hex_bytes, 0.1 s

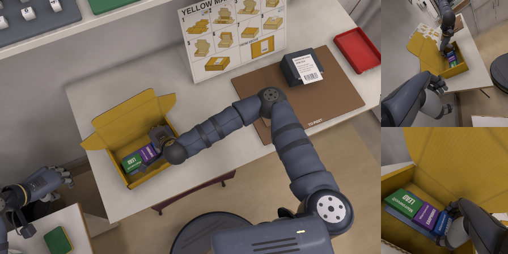R -110 1049 323, -1 100 0, -53 0 85, 53, tips 15 12 124, 21 80 125, 4 80 125, -13 80 122, -28 75 109. L -378 917 145, 1 100 0, -67 1 -74, 31, tips 15 -24 124, 21 -70 126, 4 -69 125, -13 -70 122, -28 -72 109. Base. Camera 1945, 0 94 35, 100 0 0

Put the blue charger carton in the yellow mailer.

8008008008008008008958006F78328038928177FD8588107F683080B800800800800800800800800800AD4800800800800800800800800800800800800800800800800800800
